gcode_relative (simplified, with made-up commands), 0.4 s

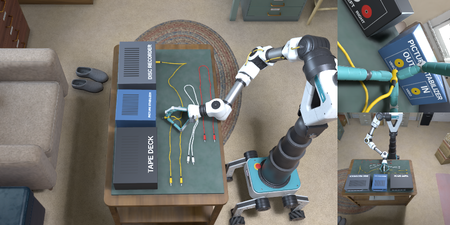R 665 -195 50, 93 -10 -36, 9 -88 47, 8, tips 0 -10 165, 11 6 166, -8 5 166. Base. Camera 778 775 1785, -7 -50 -86, -99 11 2

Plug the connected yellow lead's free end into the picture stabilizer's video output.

G91 G1 X0.3 Y-0.1 Z-0.5 A0.0 B0.0 C0.0 S0.0
